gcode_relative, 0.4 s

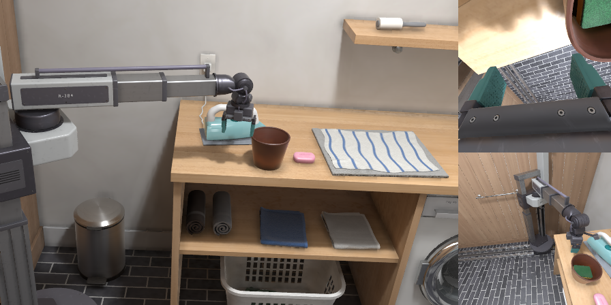R 713 -223 160, 0 0 -100, 74 -68 0, 94. Base. Camera -384 -1701 1077, 51 71 -48, 83 -55 7

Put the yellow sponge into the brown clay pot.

M2
